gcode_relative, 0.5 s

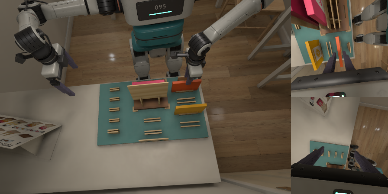R 373 -429 263, 0 0 -100, -100 6 0, 128. L 398 99 151, 0 0 -100, -100 6 0, 29. Base. Camera 760 -97 888, -38 -3 -93, 12 99 -8

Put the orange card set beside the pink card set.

T2 G91 G1 X-0.1 Y0.3 Z-9.1
